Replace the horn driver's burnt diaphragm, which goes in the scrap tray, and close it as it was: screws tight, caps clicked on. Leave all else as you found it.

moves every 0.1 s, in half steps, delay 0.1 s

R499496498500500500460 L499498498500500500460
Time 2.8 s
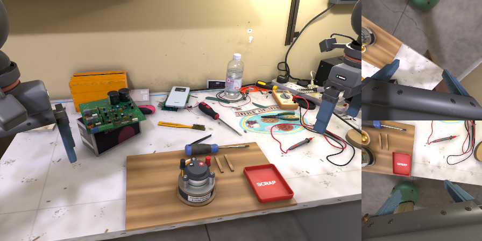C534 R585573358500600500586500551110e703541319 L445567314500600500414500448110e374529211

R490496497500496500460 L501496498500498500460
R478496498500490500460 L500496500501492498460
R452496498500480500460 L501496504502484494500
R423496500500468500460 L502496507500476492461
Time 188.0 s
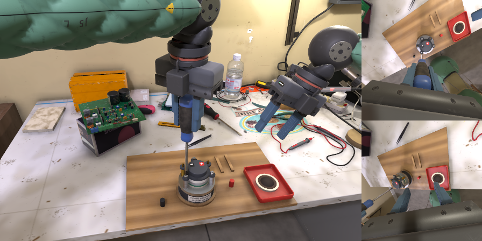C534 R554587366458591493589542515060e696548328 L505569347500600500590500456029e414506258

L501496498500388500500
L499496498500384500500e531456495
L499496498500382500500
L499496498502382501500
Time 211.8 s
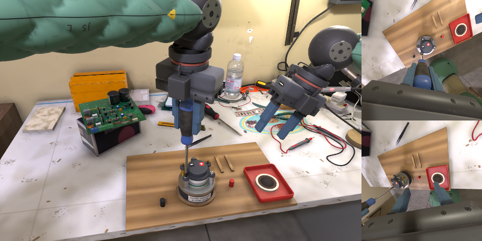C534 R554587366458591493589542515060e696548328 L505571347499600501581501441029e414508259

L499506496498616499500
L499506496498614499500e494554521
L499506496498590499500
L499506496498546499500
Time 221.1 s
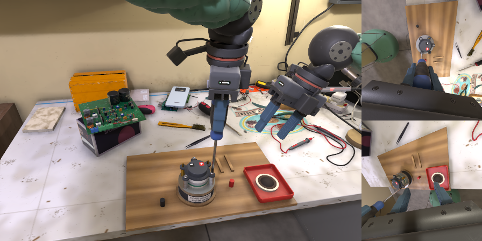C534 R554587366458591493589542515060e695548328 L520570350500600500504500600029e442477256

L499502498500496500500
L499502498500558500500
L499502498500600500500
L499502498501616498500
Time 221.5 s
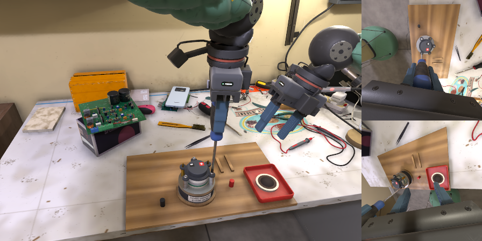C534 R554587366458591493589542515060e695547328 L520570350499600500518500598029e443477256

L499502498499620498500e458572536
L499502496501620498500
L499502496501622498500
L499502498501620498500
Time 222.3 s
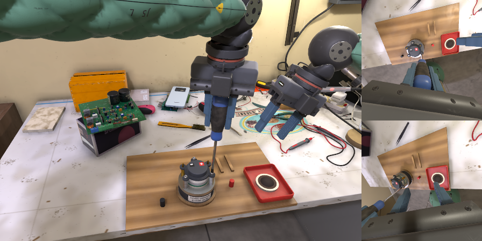C534 R554587366458591493589542515060e695548328 L520570350499600500594501465029e427501265

L499502498498612499500
L501502496500616500500
L499502496500614500500
L499502498499614498500e496552522
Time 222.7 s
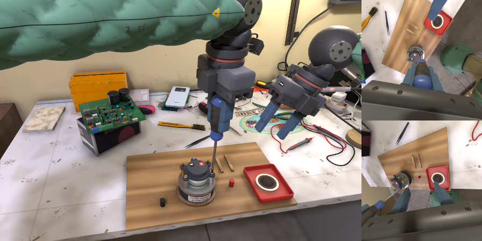C534 R554587366458591493589542515060e695548328 L520570350499600500535501406029e423511269

L499502498498612499500
L501502498500612500500
L501502496500616500500
L499502498498614499500
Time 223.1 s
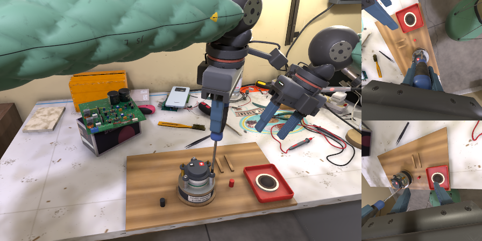C534 R554587366458591493589542515060e695548328 L520570350499600500453500412029e421520271

L499502498499614498500e501544517
L499502496499614498500
L499502496500614500500
L499502496500592500500
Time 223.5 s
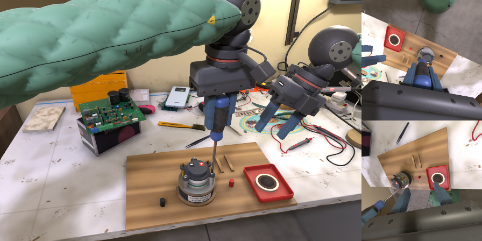C534 R554587366458591493589542515060e695548328 L520570350500600500403500477029e420528274

L499502498498548499500
L499502498500514500500
hold
hold
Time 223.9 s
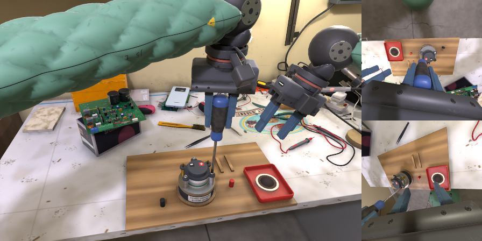C534 R554587366458591493589542515060e695548328 L520570350500600500400500509029e420531275

L499494498
L499486498500494500500
L499486498500454500500e506484500
L499492496500410500500e509476498
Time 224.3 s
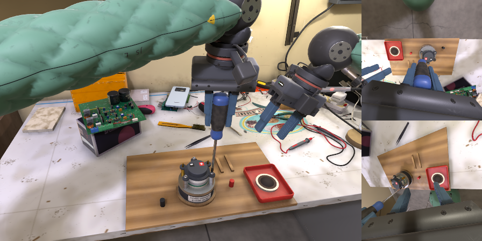C534 R554587366458591493589542515060e695548328 L520569350500600500400500502029e420531275

L499494496500392500500e509476498
L499496498500390500500
L499496498501390498500
L499498498502388499500e510470495
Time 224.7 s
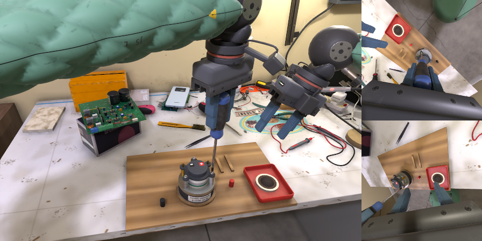C534 R554587366458591493589542515060e696548328 L520569350500600499430500429029e421524273

L499496498500390500500
L501494496500390500500
L501496496500386500500e516466496
L499498498500386500500
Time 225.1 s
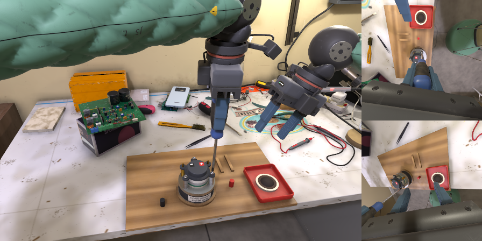C534 R554587366458591493589542515060e696548328 L520569350500600500506500400029e422516270

L499496498502386501500
L499496498502388501500e521462494
L499496496500388500500
L499496496500388500500
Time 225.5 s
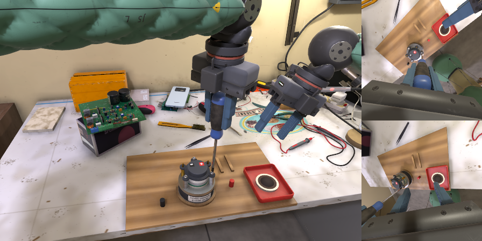C534 R554587366458591493589542515060e696548328 L520569350500600500580500440029e425506267

L499496498500388500500e528458492
L499496498500386500500
L499494496502384501500
L499496496502382501500
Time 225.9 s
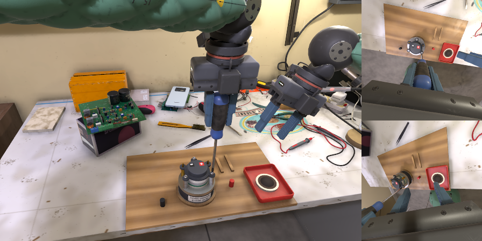C534 R554587366458591493589542515060e696548328 L520569350500600500597500522029e429495263

L499496498500384500500e542452492
L501498498500382500500
L501498498500384500500
L499502498500382500500
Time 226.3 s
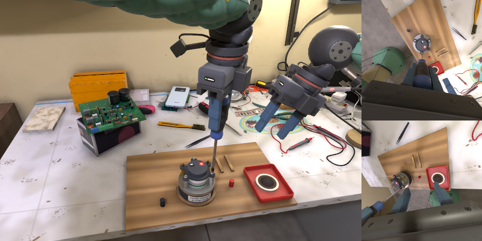C534 R554587366458591493589542515060e695547328 L520569350500600500545500589029e437483259

L499502498500398500500
L499502496500448500500
L499504496500504500500
L499502498500564500500e480540525
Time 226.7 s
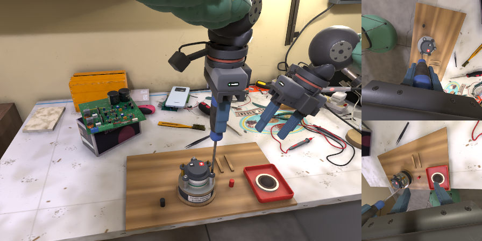C534 R554587366458591493589542515060e695547328 L520570350500600500490500599029e445474255

L499502498500604500500
L499502498498618499500
L499502498499618498500
L499502498501618498500
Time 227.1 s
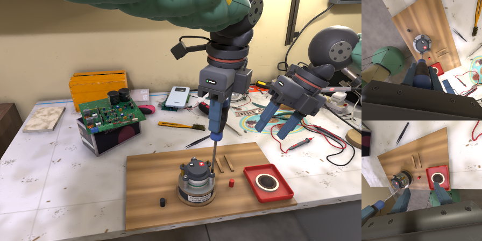C534 R554587366458591493589542515060e695548328 L520570350499600500560501580029e438483259

L499502498501618498500e468568532
L499502498501618498500
L499502498501614498500
L499502498499616498500
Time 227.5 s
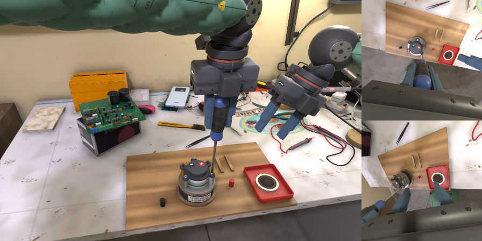C534 R554587366458591493589542515060e695548328 L520570350499600500600501505029e430495263

L499502498498614499500e483564528
L499502498499614498500
L499502498501616498500e488558526
L499502498500614500500
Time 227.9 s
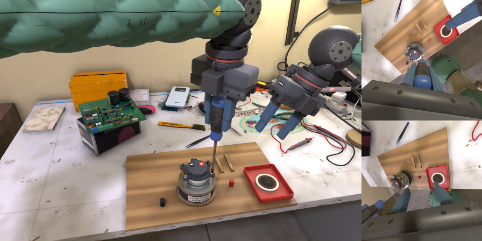C534 R554587366458591493589542515060e695548328 L520570350500600500569500428029e425507267

L501502496500612500500
L499502498498614499500
L499502498498614499500e496552520
L499502498499616498500
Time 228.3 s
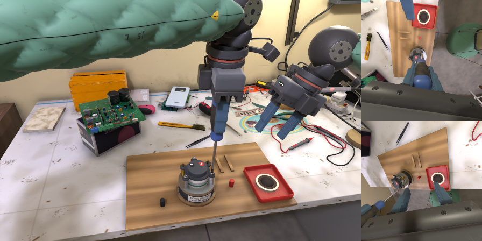C534 R554587366458591493589542515060e696547328 L520570350499600500492500400029e422516270

L499502496500614500500
L499502496500612500500e501546519
L499502498498616499500
L499502498498616499500
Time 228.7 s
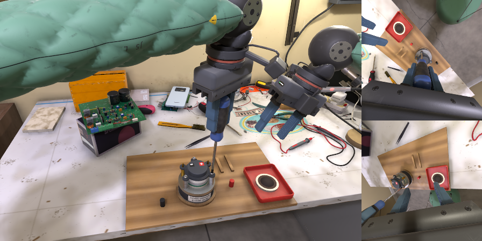C534 R554587366458591493589542515060e695548328 L520570350500600501420500440029e421524272

L499502498498614499500e502542515
L499502496500590500500
L499502496500542500500
hold
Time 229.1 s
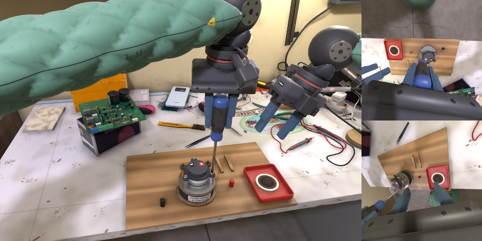C534 R554587366458591493589542515060e695548328 L520570350500600501400500507029e420530274

L499502498498504499500
hold
hold
L499494498500500500500
L499486498500492500500
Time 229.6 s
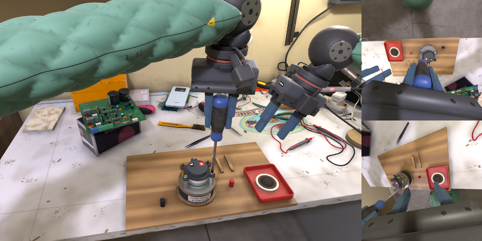C534 R554587366458591493589542515060e696548328 L520570350500600500400500509029e420531275

L499486498500454500500
L499492496500412500500
L499496496500392500500e509476498
L499496498500388500500
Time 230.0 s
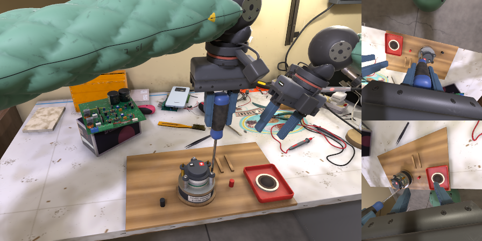C534 R554587366458591493589542515060e696548328 L520569350500600500403500474029e420528274

L499496498500388500500e508470494
L499498498502386501500
L499494498502388501500
L499496498501388498500e512470495
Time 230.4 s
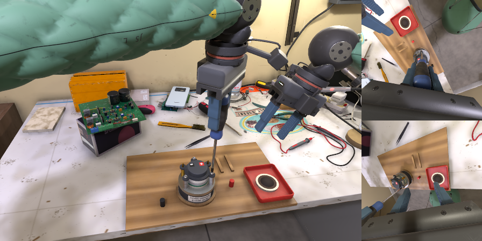C534 R554587366458591493589542515060e696548328 L520569350500600500456500410029e421520271

L499496498501386498500
L499496496500388500500
L501496496500390500500
L501496498502388501500e523460494
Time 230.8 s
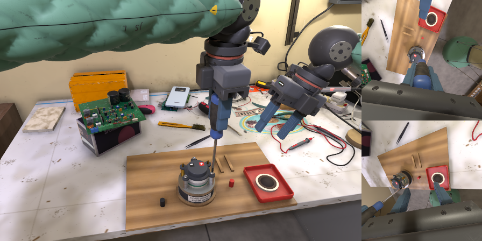C534 R554587366458591493589542515060e696548328 L520569350500600500538499408029e423512269

L499496498500390500500
L499496496500388500500
L499496496500384500500e529456492
L499496498500386500500
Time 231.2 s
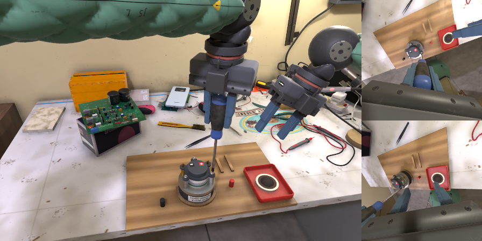C534 R554587366458591493589542515060e696548328 L520569350500600500595500469029e426502265

L499494498500384500500
L499496498500384500500e538452491
L499496498502382501500
L501498496501382502500
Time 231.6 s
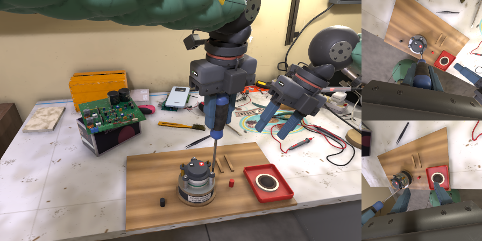C534 R554587366458591493589542515060e696548328 L520569350501600500585500553029e433489261

L499500496500382500500
L499502498500384500500
L499502498500402500500
L499502498500448500500
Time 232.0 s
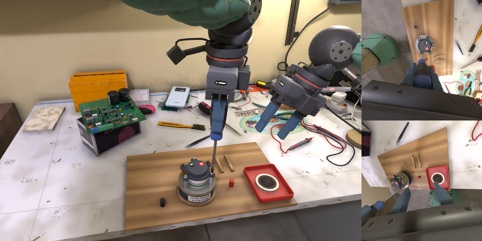C534 R554587366458591493589542515060e695548328 L520570350500600500511500599029e442477256

L499502498500504500500
L499502498500564500500e479540527
L499502498500604500500
L499502498500616500500
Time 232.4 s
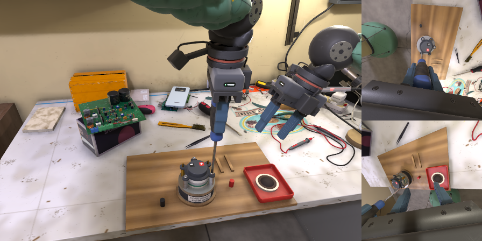C534 R554587366458591493589542515060e695548328 L520570350499600500510500599029e443477256

L499502498499618498500
L499502498499620498500
L499502496501618498500e468568532
L499502496501620498500
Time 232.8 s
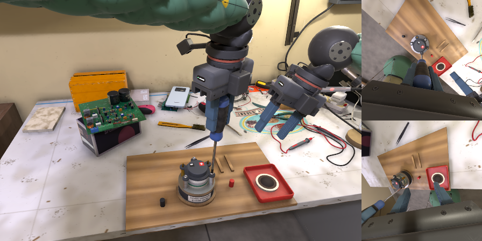C534 R554587366458591493589542515060e695548328 L520570350499600500583501556029e433490261

L499502498501620498500
L499502498498614499500e481566530
L499502498498614499500
L499502498498614499500
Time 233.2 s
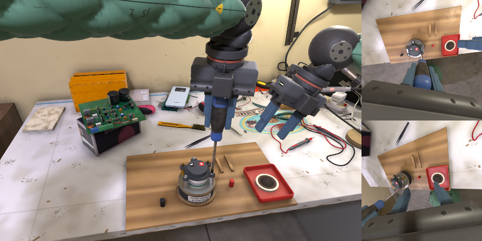C534 R554587366458591493589542515060e696548328 L520570350499600500596501471029e427501265

L499502498499616498500e488560526
L499502498499616498500
L499502496500614500500
L499502496500612500500
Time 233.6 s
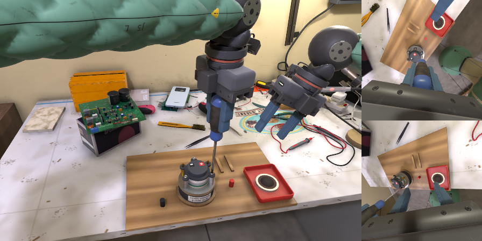C534 R554587366458591493589542515060e695548328 L520570350500600500541500409029e423511269

L499502498498612499500e498550522
L499502498498616499500
L499502496500612500500
L499502496500616500500e501548519
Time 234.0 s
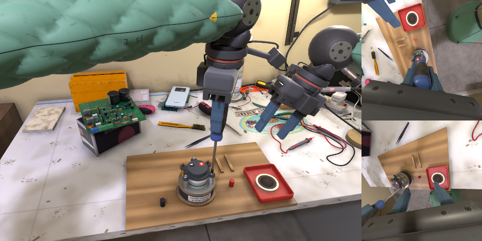C534 R554587366458591493589542515060e695547328 L520570350500600500459500409029e421520271

L499502498498614499500
L499502498498612499500
L499502498500614500500e507542519
L499502498500586500500
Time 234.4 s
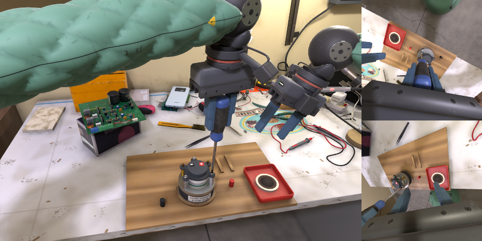C534 R554587366458591493589542515060e696547328 L520570350500600500404500471029e420528274

L499502498500538500500
hold
hold
L499494498
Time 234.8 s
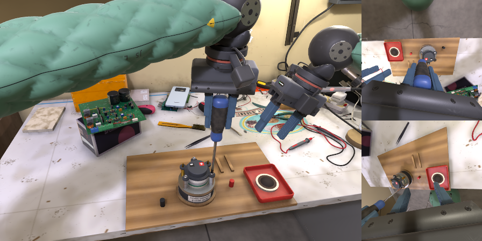C534 R554587366458591493589542515060e696548328 L520570350500600500400500509029e420531275

L499486498500494500500
L499486496500454500500
L499490496500410500500e509476498
L499496496500392500500e509472497
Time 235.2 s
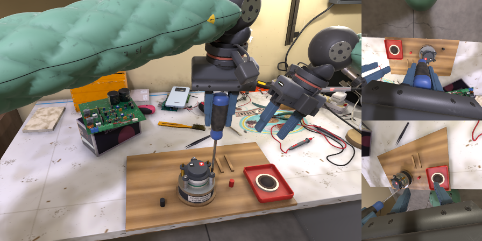C534 R554587366458591493589542515060e696548328 L520569350500600500400500493029e420530274

L501496498502390501500
L501496498502388501500
L499496498501388498500e509472497
L499496498501390498500
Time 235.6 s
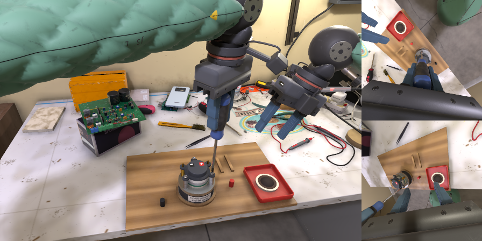C534 R554587366458591493589542515060e696548328 L520569350499600500438500421029e421522272

L499496498500386500500
L499496498500388500500e516466494
L499496498500388500500
L499496496502388501500
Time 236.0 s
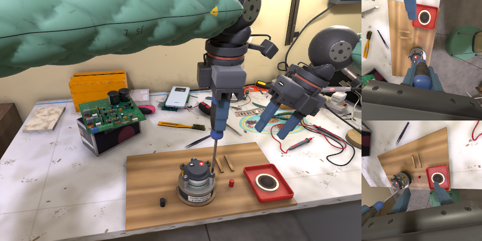C534 R554587366458591493589542515060e696548328 L520569350500600500517500402029e423513269

L499496496502386501500
L499496496500388500500e523460494
L499496498500386500500
L499496498502388501500
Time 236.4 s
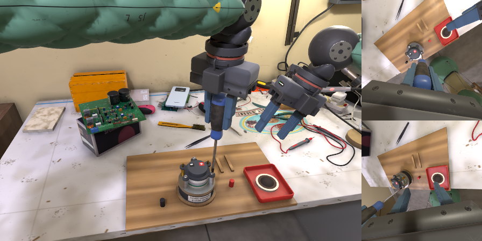C534 R554587366458591493589542515060e696548328 L520569350500600500586500449029e426504266

L499498498500386500500e530458490
L499496498500382500500
L499494498500382500500
L499496496502382501500
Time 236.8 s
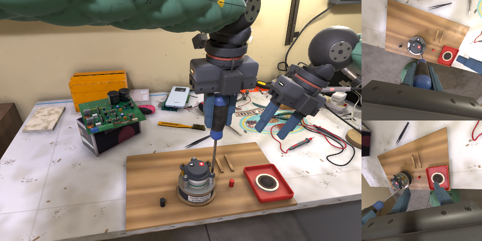C534 R554587366458591493589542515060e696548328 L520569350500600500595500532029e431492262

L499498496502384501500e548450491
L501500498500382500500
L501500498500380500500
L499504498500400500500
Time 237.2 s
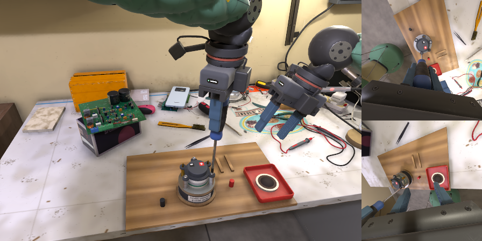C534 R554587366458591493589542515060e695548328 L520570350500600500534500594029e440480257

L499502498500448500500
L499502498500504500500
L499502498500562500500
L499502498501602498500e459560534
